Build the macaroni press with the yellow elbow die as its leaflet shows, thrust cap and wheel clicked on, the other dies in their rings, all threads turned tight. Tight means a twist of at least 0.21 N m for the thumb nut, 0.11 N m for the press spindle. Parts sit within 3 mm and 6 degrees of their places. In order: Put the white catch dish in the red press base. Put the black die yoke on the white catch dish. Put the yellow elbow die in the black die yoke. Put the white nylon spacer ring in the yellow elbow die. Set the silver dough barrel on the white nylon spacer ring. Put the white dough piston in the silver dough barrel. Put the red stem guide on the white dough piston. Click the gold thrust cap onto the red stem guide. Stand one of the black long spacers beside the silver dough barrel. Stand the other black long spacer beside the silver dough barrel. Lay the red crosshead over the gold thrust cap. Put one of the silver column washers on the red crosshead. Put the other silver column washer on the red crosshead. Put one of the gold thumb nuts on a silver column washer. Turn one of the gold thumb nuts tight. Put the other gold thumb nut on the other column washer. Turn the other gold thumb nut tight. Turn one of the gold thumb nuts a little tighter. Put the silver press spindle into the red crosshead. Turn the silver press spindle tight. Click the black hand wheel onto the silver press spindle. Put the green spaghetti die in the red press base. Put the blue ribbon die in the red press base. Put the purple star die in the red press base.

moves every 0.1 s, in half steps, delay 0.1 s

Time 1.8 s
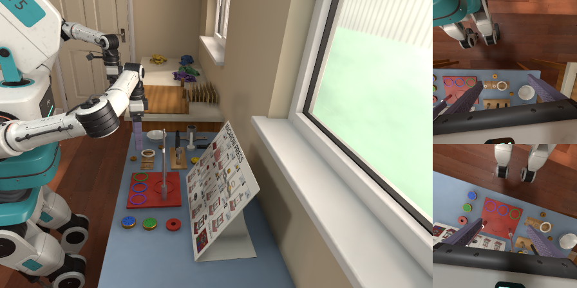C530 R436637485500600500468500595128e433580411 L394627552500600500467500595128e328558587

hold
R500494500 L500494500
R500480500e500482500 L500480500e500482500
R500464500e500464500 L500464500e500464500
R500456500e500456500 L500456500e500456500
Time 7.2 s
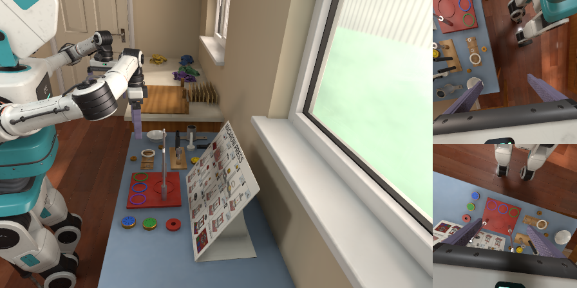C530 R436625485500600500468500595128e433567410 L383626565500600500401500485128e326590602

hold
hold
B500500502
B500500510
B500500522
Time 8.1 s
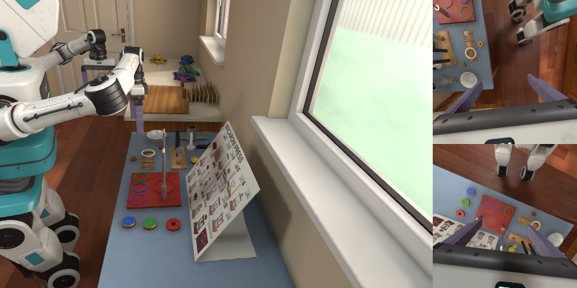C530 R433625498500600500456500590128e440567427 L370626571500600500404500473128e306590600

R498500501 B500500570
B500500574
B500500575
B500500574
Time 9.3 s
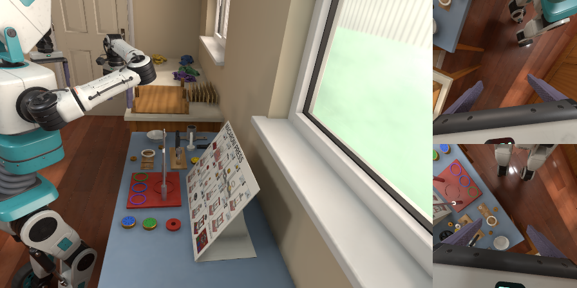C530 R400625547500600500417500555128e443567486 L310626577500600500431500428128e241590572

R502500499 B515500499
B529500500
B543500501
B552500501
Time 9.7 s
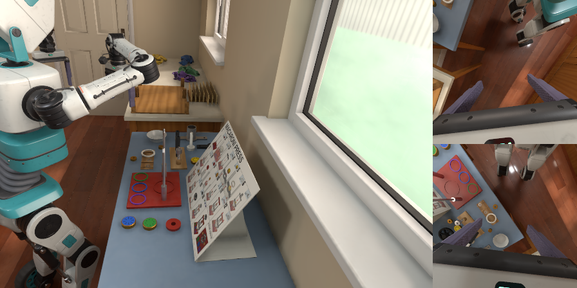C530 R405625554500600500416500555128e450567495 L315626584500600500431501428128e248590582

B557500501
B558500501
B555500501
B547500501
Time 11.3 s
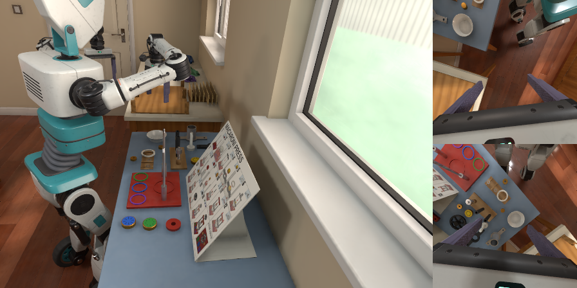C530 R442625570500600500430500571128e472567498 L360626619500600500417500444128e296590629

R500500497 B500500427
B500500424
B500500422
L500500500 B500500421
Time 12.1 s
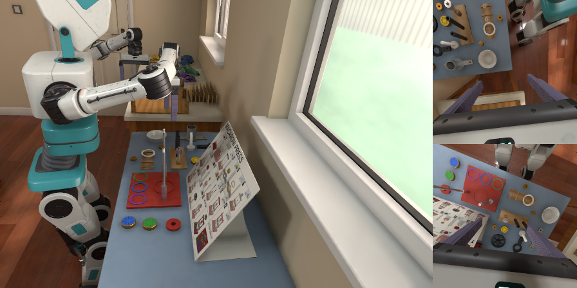C530 R463625522500600500469500595128e456568445 L412626603500600500401500488128e360590642

B500500434
B500500440
B500500446
L498500501 B500500454
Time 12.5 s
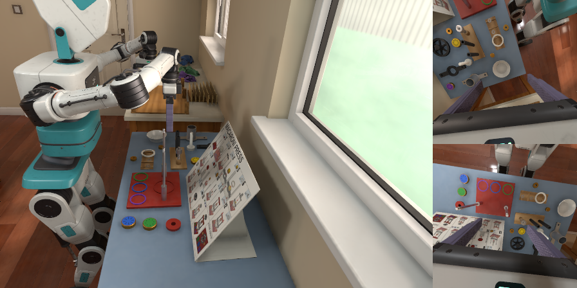C530 R464625500500600500489500599128e443568426 L430626590500600500400500508128e386590638

R500500503 B500500463
B500500472
B500500480
B500500490
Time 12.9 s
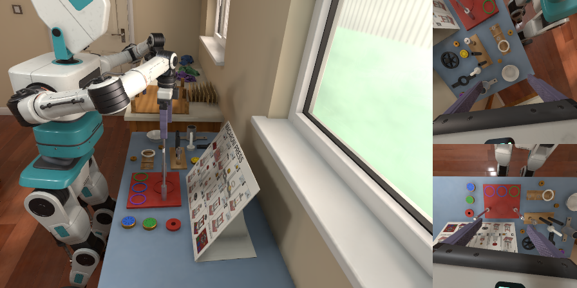C530 R463625489500600500499500600128e436568419 L439626581500600500402500518128e398590635

R501500502 L498500501500498500500
hold
hold
hold
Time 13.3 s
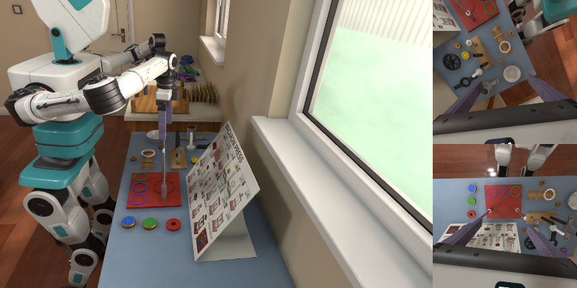C530 R463625488500600500500500600128e436568419 L439626581500600500402500518128e398590635

R499500496 L500502500
R494500484500504500500 L497518505500502500500
R489502462500508500500 L495540512500504500500
R480502433500514500500 L493568519500508500500
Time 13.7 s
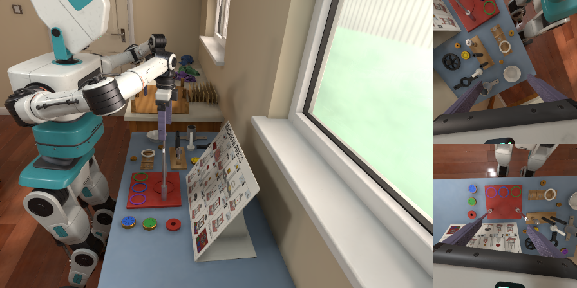C530 R462626486500600500502500600128e434568415 L439629582500600500402500520128e395591636

R472504408500522500500 L489592525500512500500
R467504392500530500500 L488608529500514500500
R464504383498534501500e432510403 L487616532500518500500
R463504382498536501500 L486618533500518500500
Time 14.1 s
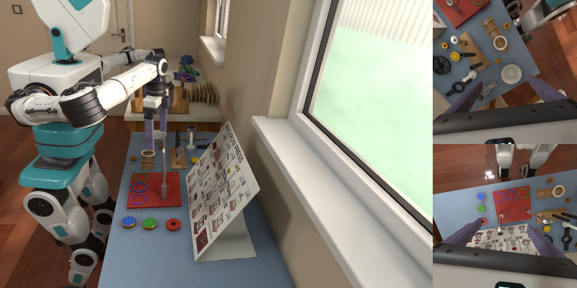C530 R456626465501600501521499598128e423570394 L437650587499600500404499529128e383595640

R463506382498538501500 L486616533500518497500
R464510383500540503500 L486610530500516497500
R466514382500540503500 L488598526500512500500
R466518382498538501500 L492572522500508500500
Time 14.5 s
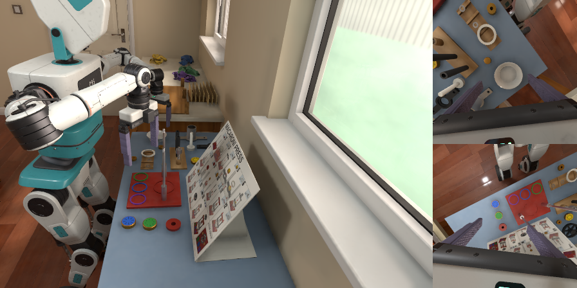C530 R449628439500600501548499588128e403578376 L434675594500600500409500541128e376596641

R464518383498534501500 L496546514
R465518391498530501500 L498522507502502499500
R470516402498526501500
R479512426498516501500
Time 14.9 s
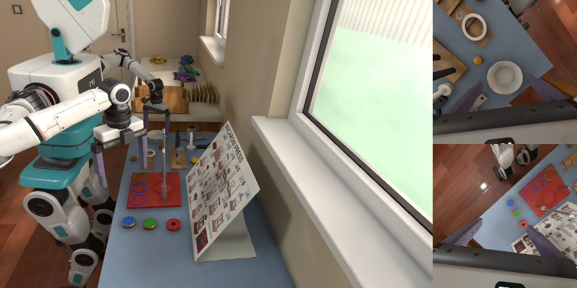C530 R441632415501600501569499573128e383586368 L433684597500600500410500544128e376597641

R487506453497508500500
R495502478497504500500
L500500500
R500500500498500501500
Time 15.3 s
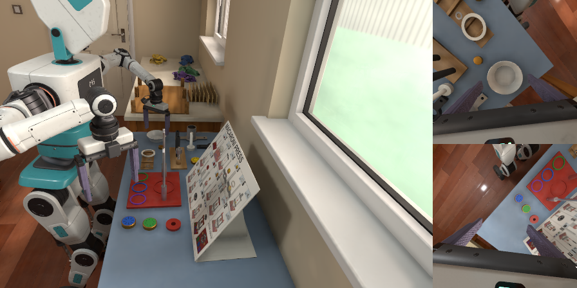C530 R439634406501600501573499568128e378588367 L433684597500600500410500544128e376597641

R500500500
L500502500
L500516500
L500532500
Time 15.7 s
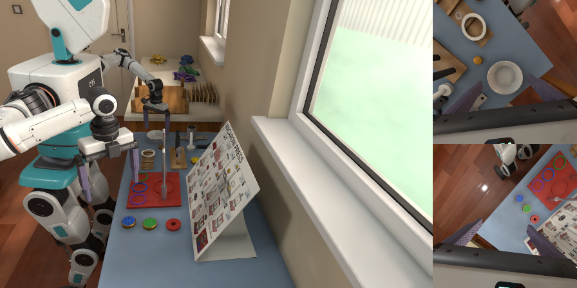C530 R439634406500600500573500568128e378588367 L433685597500600500410500544128e376597641

L499534498
L498528501500500500460
L500516500499500498460
L500506500500500500460
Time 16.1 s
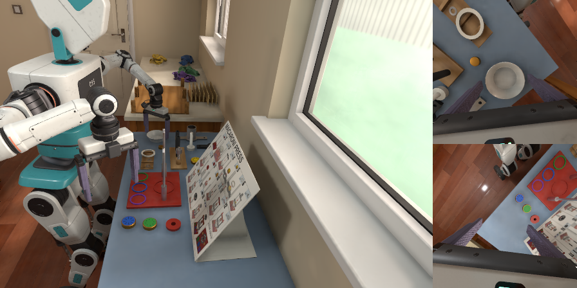C530 R439634406500600500573500569128e378588367 L433691597500600500410500544128e377599641

L500500500500500500500
L500500500500500500460
L500500500500500500490
L500500500500500500490
L500500500500500500490
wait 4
L500482497
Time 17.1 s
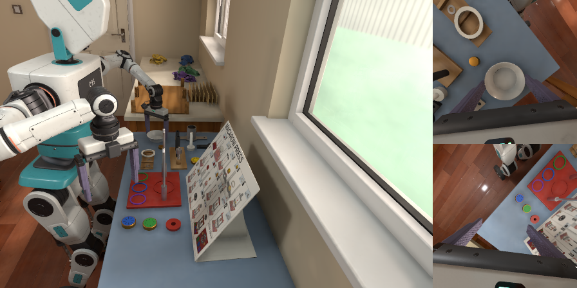C530 R439634406500600500573500569128e378588367 L433692597500600500410500544111e377599641

L502462490
L507442471
L513430450500502500500
L519422432e553508489
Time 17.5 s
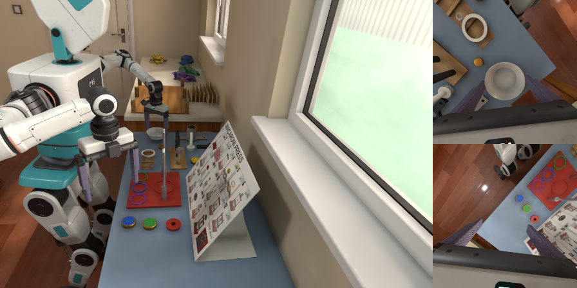C530 R439634406500600500573500569128e378588367 L434682592500600500410500544111e380598640

L521422422500502500500e571508482
L523422418500504500500e585510473
L521422417498504501500e591508465
L521422417498504501500e593500458
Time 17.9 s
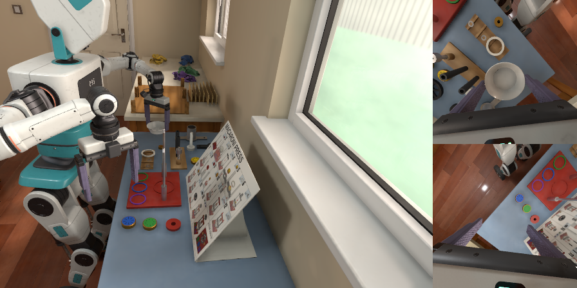C530 R439634406500600500573500569128e378588367 L438665575500600500411500546111e397600635

L523422418500504500500e593490453
L521422419500504500500
L520422418498504501500e585466439
Re500500500 L521422417497504500500e573432438
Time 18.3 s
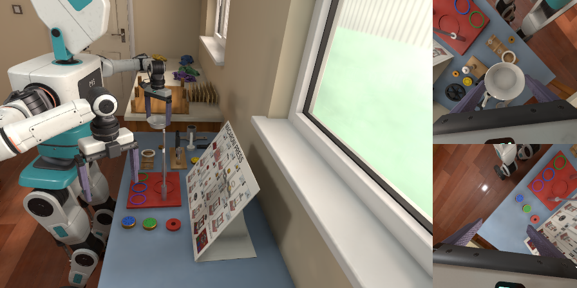C530 R439634406500600500573500569128e378588367 L443647557500600500413500549111e418596622

L521422417499504498500e559412437
L523422418499504498500e550416432
L523422418500504500500e540416427
L523422418499504498500e532422423
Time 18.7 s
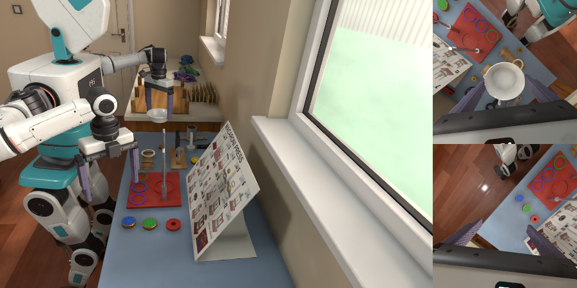C530 R439634406500600500573500569128e378588367 L448630539500600500414499551111e430577607

L521424417499506498500e522424421
L522440411e521440414
L525458403499504498500e524460407
L529478395499506498500
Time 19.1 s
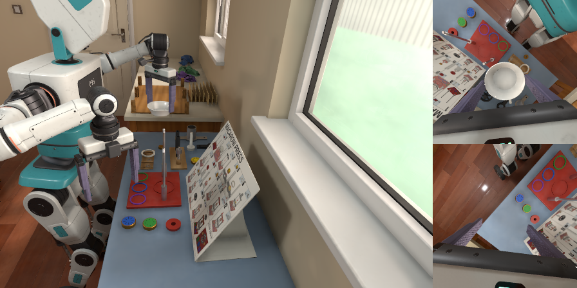C530 R439634406500600500573500569128e378588367 L453615520499600501416499554111e435564587

L531496390
L529510392499504498500
L527524399497504497500
L519554426
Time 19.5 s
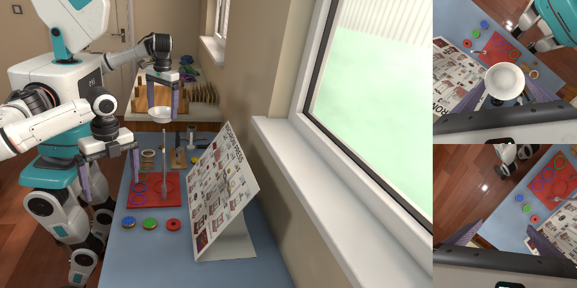C530 R439634406500600500573500569128e378588367 L459615496499600501418499557111e439563563

L514584457499502498500
L509602479
L505612488
L501616492
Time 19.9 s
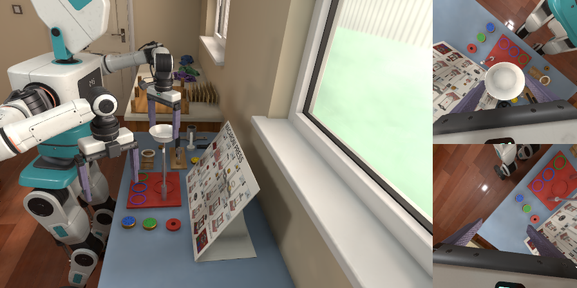C530 R439634406500600500573500569128e378588367 L462634487500600501419500558111e442574559

L500616494
L500614497
L500614500e506552498
L500610500
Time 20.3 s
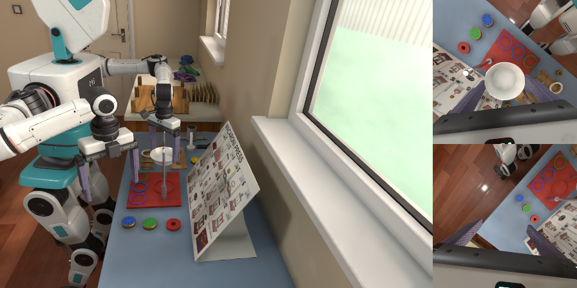C530 R439634406500600500573500569128e378588367 L462659486500600501419500558111e444586558

L500602500
L500578500
L501550502
L500522500
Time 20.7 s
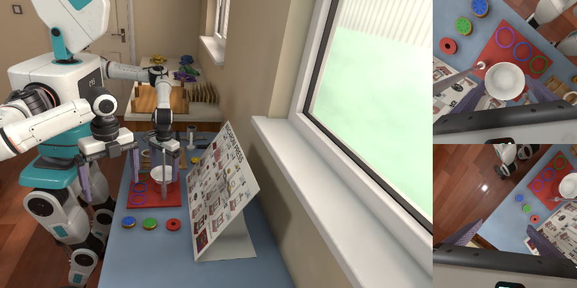C530 R439634406500600500573500568128e378588367 L462679486500600500419500558111e444596557

L500506500
hold
hold
L498512501
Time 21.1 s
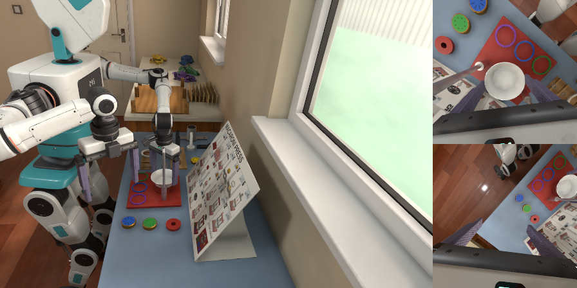C530 R439634406500600500573500569128e378588367 L462681486500600500419500558111e444596557

L498526501
L500526500
L500518500
L500514500
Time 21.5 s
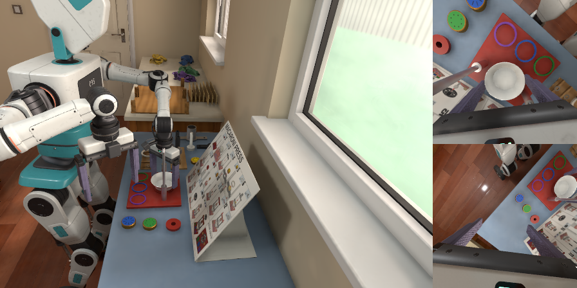C530 R439634406500600500573500569128e378588367 L462686486500600500419500558111e444599556

L500512500
hold
L500502500
hold
hold
L500502500500500500512
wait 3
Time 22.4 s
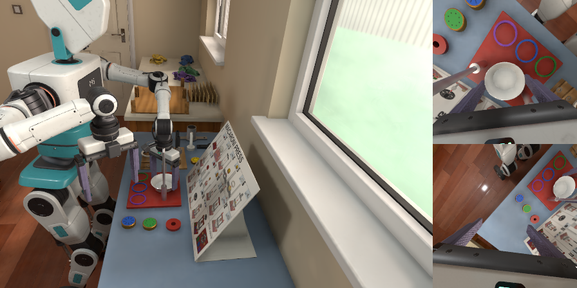C530 R439634406500600500573500569128e378588367 L462688486500600500419500558111e444600556

hold
hold
hold
hold
L500482500
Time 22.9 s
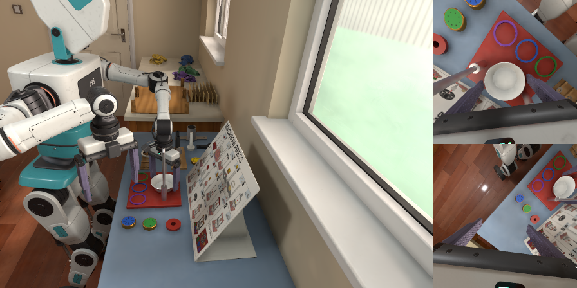C530 R439634406500600500573500569128e378588367 L462688486500600500419500558123e444600556

L500460500
L500432500
L498410501
L500394500
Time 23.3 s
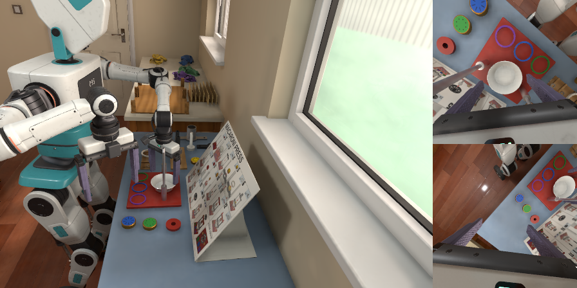C530 R439634406500600500573500569128e378588367 L462674486501600500419500558123e444592558

L501394504
L506424526
L512460555503502500497
L524486587504504499500
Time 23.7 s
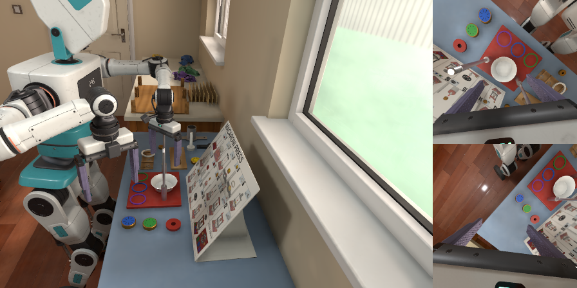C530 R439634406500600500573500569128e378588367 L463657492501600501419500558123e444583564

L532496609506506498500
L538502622505508496500
L543504626505508496484
L548504625507508496500e476492580
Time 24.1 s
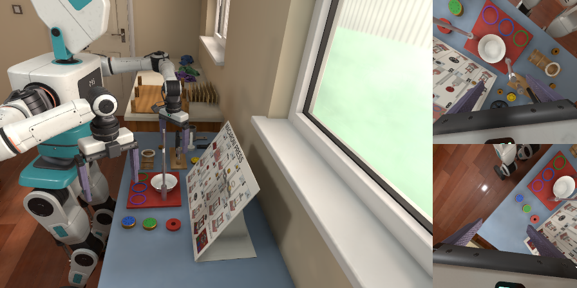C530 R439634406500600500573500569128e378588367 L471657518504600503422501563104e441583585

L552504621509508495492
L558506618509510495500
L561508619507510496494
L564514616506508495500
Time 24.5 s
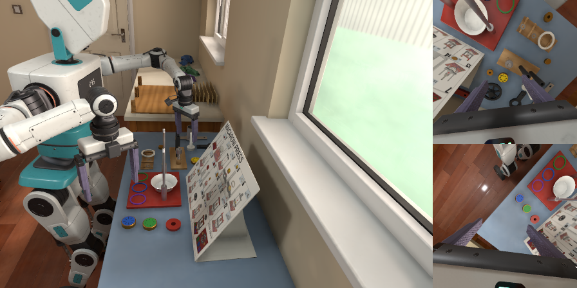C530 R439634406500600500573500569128e378589367 L484658544508599508427500569090e435583600

L566522612508508494500
L569530607508508494500
L571542600505508493500
L565564589503506495500
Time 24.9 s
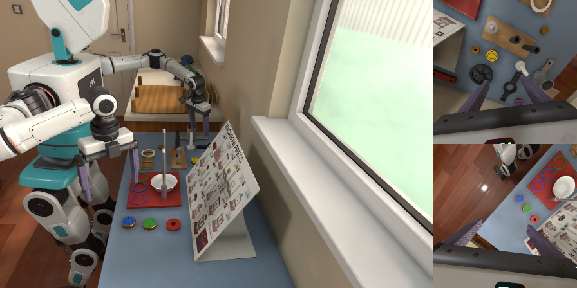C530 R439634406500600500573500569128e378589367 L499665568512599511432500573090e432587606

L559584576505506496500
L555590566505506496500
L552584556503504495500
L539564540
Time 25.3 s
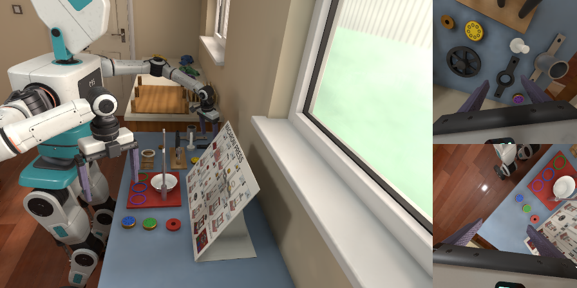C530 R439634406500600500573500569128e378589367 L511683584514598513434499576090e434598603

L525542523
L513518510
hold
L502500499
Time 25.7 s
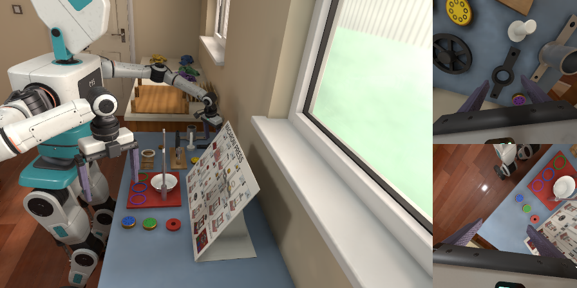C530 R439634406500600500573500569128e378589367 L514689587515598513435500576090e435601600

hold
L500504500
L503516497500502500500
L507530496
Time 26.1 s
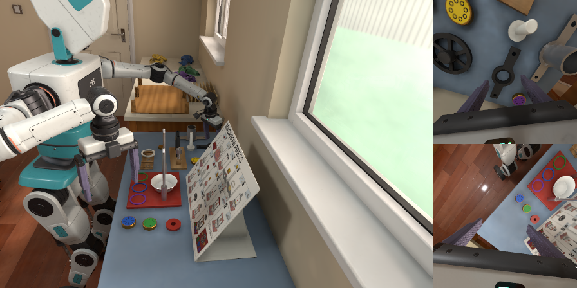C530 R439634406500600500573500569128e378589367 L514690587515598513435500576090e435602600

L506536495500502500500
L503530497502502499460
L500516500502500499460
L500504500499500498460
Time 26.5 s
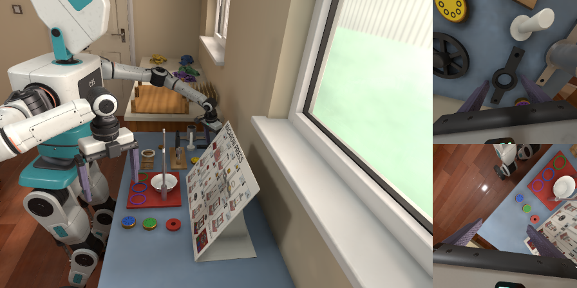C530 R439634406500600500573500569128e378589367 L515696586516598514436500577090e436606597

hold
L500500500500500500500
L500500500501500502460
L500500500500500500490
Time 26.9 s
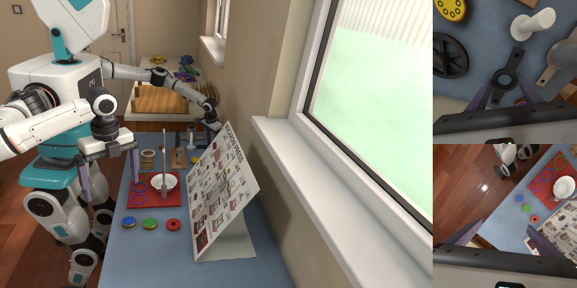C530 R439634406500600500573500569128e378588367 L515696587516598513436500577072e436606597

L500500500500500500490
L500500500500500500490
hold
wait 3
L500482500
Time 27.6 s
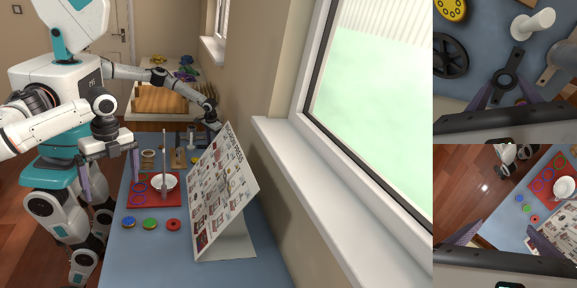C530 R439634406500600500573500569128e378589367 L515696587516598513436500577071e436606597

L499458498
L499426496
L495404491500502500500
L491392484498506501500
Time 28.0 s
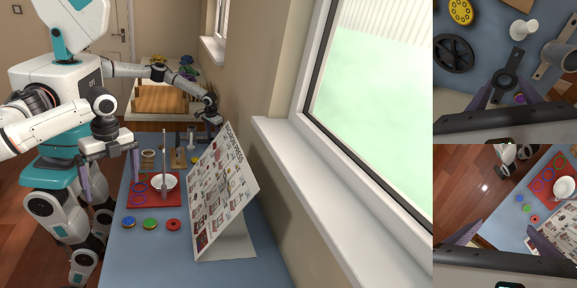C530 R439634406500600500573500569128e378588367 L515682585517598513436500577071e435598601

L482392473500508503500
L469410448501516502500
L455430422500528500500
L448444410500534500500
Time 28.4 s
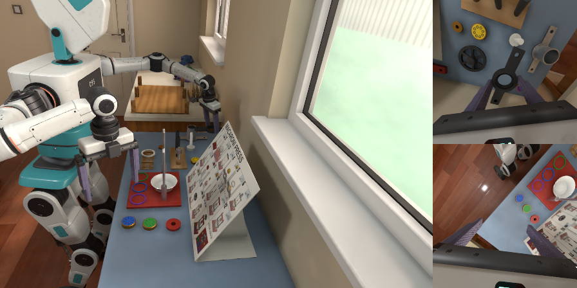C530 R439634406500600500573500568128e378589367 L508662574518598511447500585071e432588606

L445446407498538501500
L444448406500542503500
L446448405500546503500e501470492
L446448405498548501500e506466482
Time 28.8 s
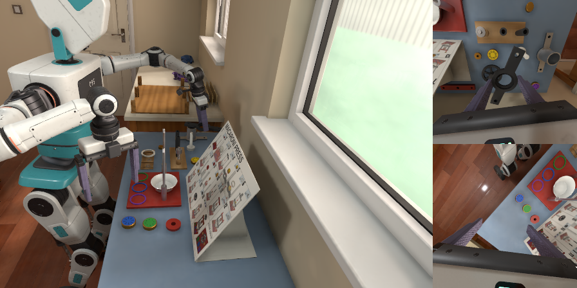C530 R439634406500600500573500569128e378588367 L496650554521598505476500597071e431582606

L444448403498548501500
L444450403498548501500
L444448406500550500500
L444448406500550500500
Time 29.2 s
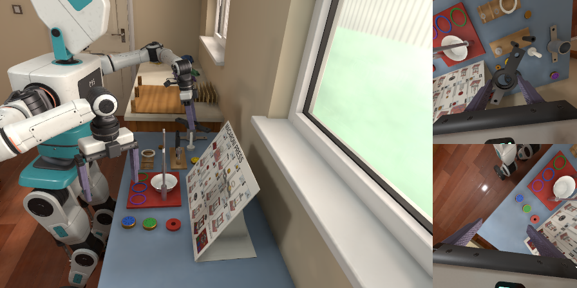C530 R439634406500600500573500569128e378589367 L484639533521598497513500599071e433575601

L443448404500548503500
L443450404498548501500
L443454404500548500500
L442468403500546500500
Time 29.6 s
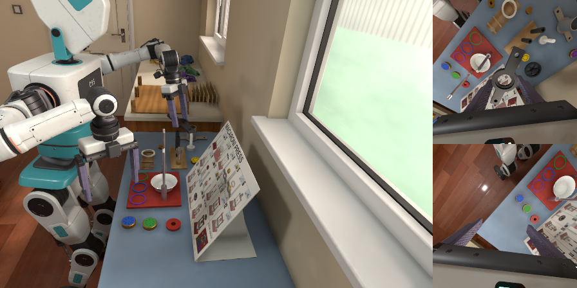C530 R439634406500600500573500569128e379589367 L471628512519598490549500587071e437570590

L440486398498544501500
L440502398498540501500e514492433
L444508406498534501500
L456508430499524498500
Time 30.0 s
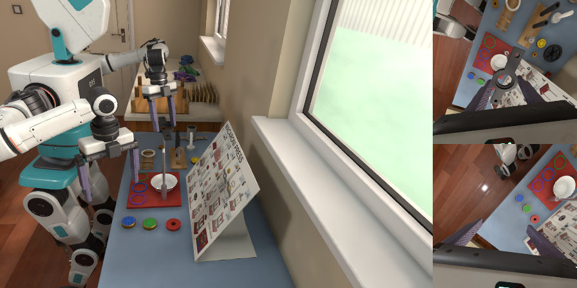C530 R439634406500600500573500569128e379589367 L459627490514598485573500569071e440568574

L471506454499516498500
L488502479
L496500495
L500498500498500501500
